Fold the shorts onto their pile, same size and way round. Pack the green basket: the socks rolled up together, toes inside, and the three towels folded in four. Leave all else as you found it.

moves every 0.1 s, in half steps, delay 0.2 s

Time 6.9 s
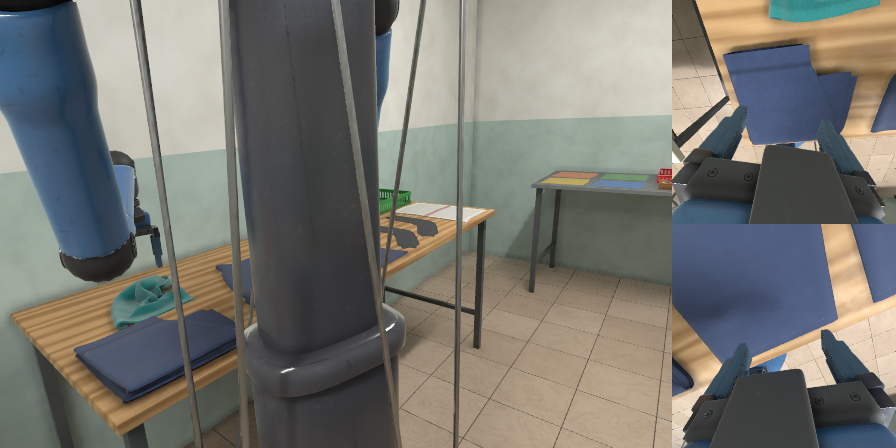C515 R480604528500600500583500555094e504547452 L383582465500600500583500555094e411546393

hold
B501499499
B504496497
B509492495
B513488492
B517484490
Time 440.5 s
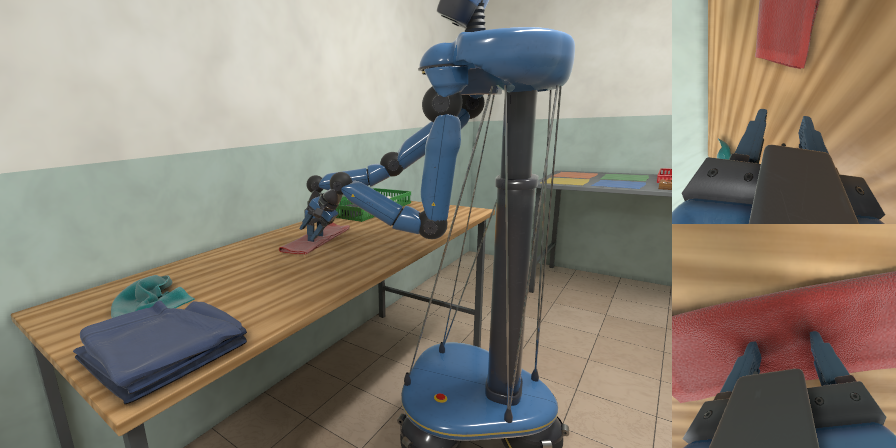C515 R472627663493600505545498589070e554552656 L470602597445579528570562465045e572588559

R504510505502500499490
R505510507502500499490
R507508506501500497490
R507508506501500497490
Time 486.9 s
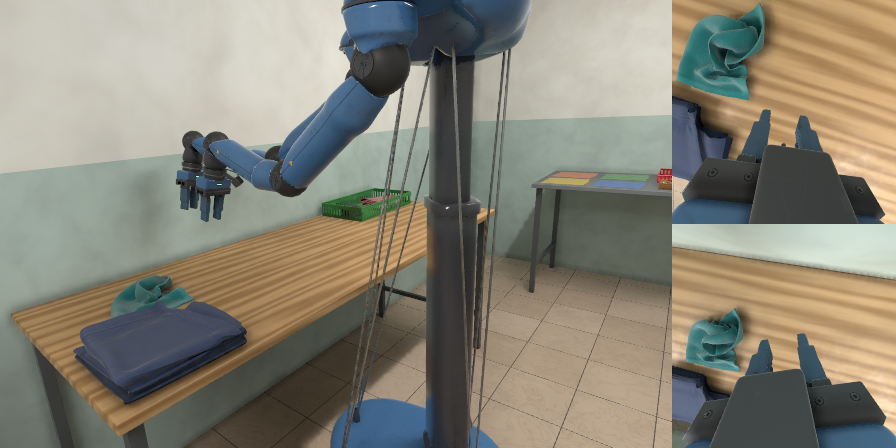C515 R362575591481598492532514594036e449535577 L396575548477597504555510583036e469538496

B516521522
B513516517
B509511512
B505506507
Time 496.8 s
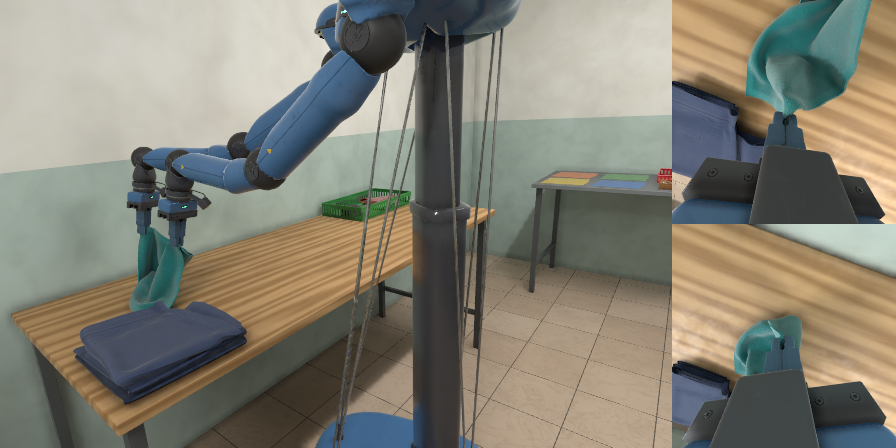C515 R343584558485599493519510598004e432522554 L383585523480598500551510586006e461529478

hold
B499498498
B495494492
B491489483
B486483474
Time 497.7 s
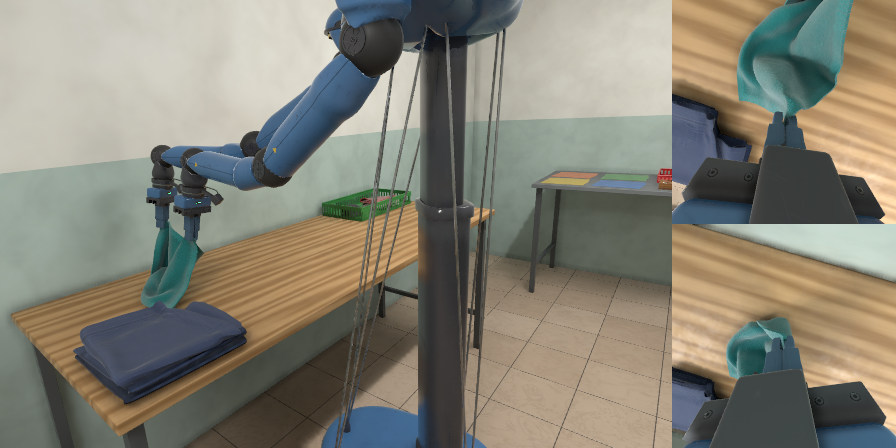C515 R356585585484599495528510596004e447522575 L392585546480598502558510581006e468529497

B470466446
B469466446
B469466446
B470467448
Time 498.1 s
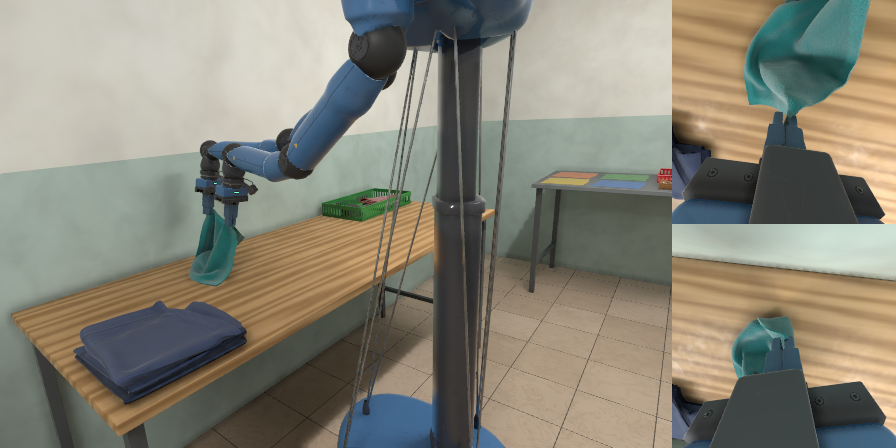C515 R381585623483599496540510591004e466522598 L411585579480598505569510572006e477529517

B472469451
B475472456
B480476463
B484481471
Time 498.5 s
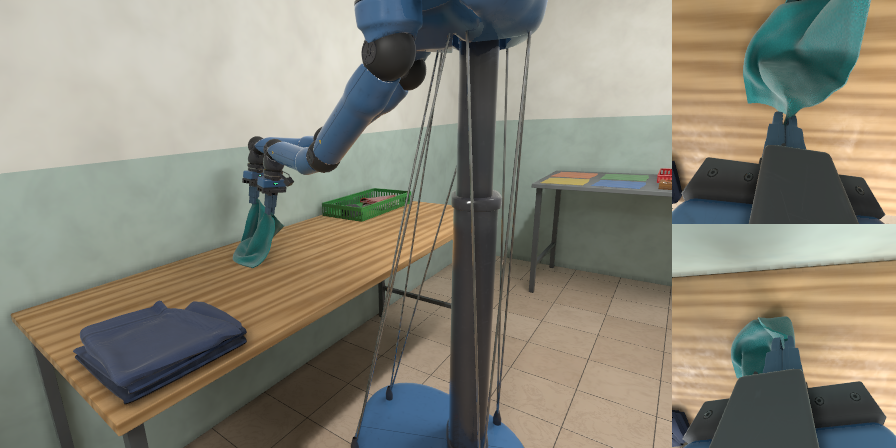C515 R420585665483598499556510582004e502522627 L442585617481598508581511558006e497529546

B489487479
B494493488
B498497496
B499494500
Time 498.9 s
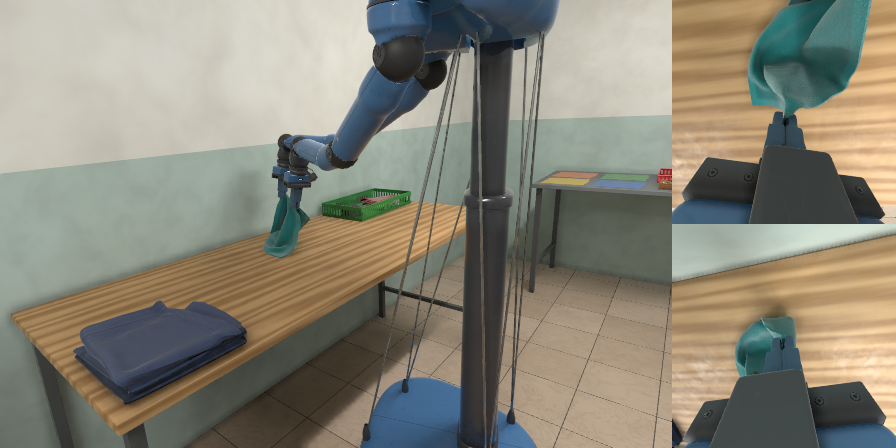C515 R440584682483598501562511577004e516522636 L459585632482598509585511552006e506529556

B497487500
B495478500
B493471500
B492465500
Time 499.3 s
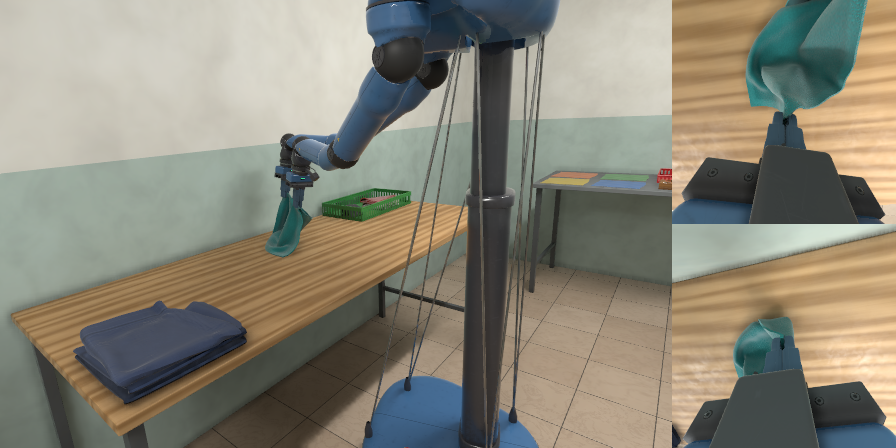C515 R441584683483599501563510577004e517522638 L459585633483598510585510551006e507529558

B490460500
B490457500
B489455500
B489454500
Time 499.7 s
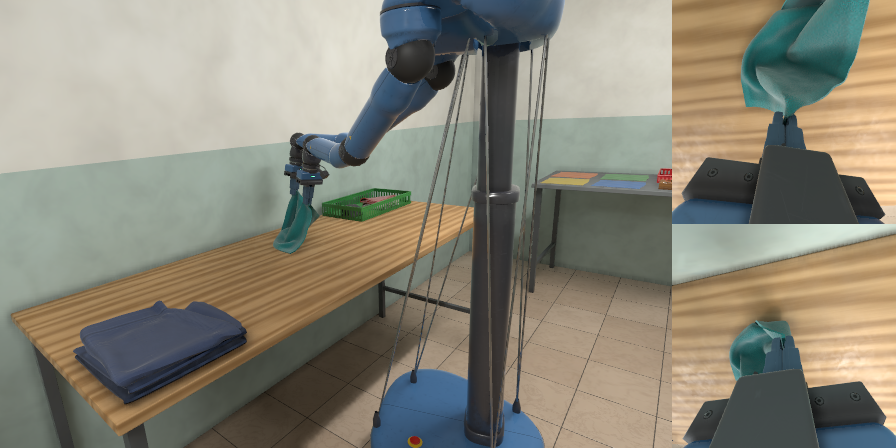C515 R452584699483599501563510577004e529522655 L470585649482598510585510551006e519529574

B489454500
B490456500
B490458500
B491462500
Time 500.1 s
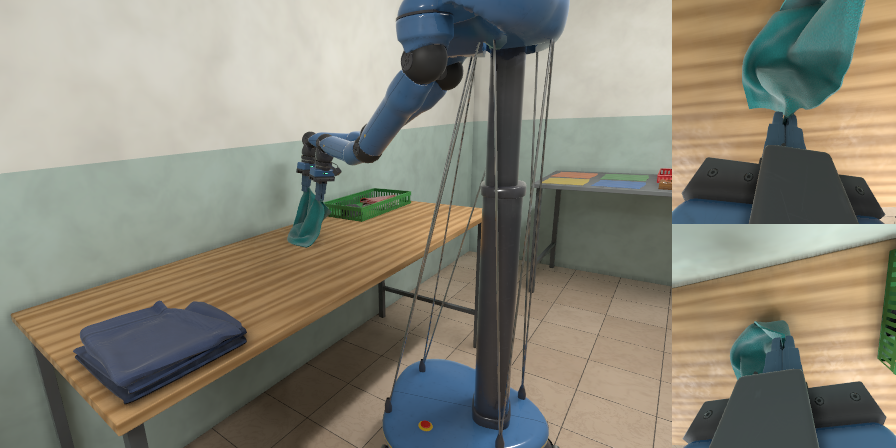C515 R464584716483599501563510577004e541522672 L482585666482598510585510551006e531529591

B492467500
B494473500
B495480500
B497487500
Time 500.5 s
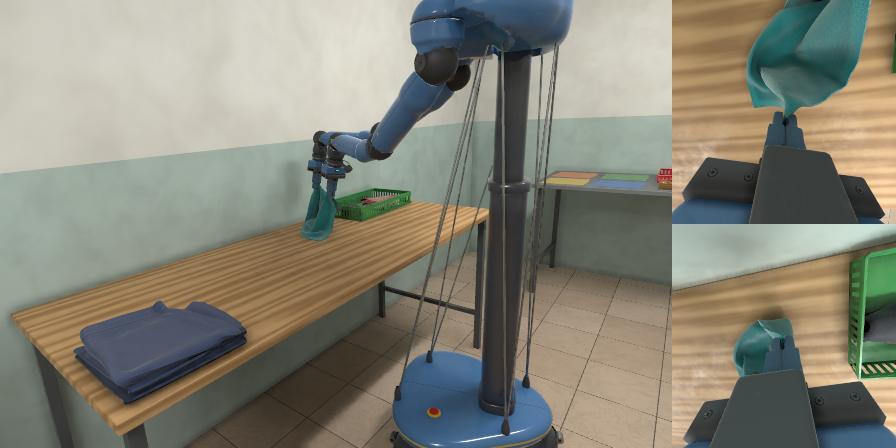C515 R474585730483599501563510577004e550522685 L492585680482598509585511551006e540529604

hold
hold
hold
hold
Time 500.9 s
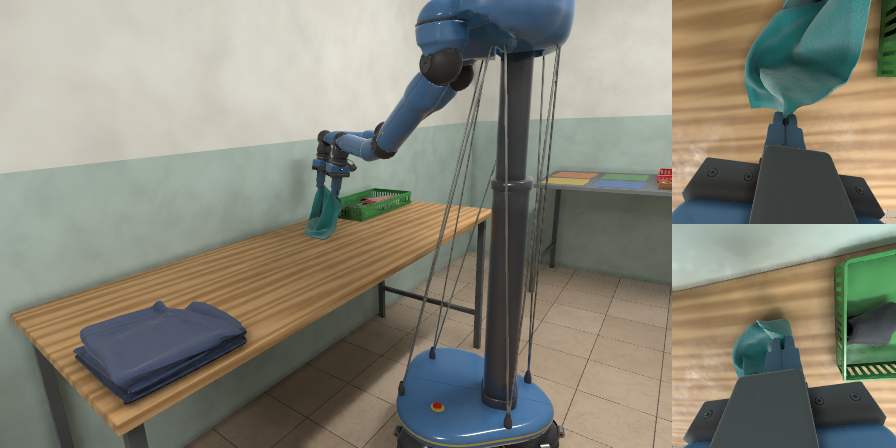C515 R476585734483598501563510577004e552522688 L495585684482598509585511551006e542529607

hold
hold
hold
hold
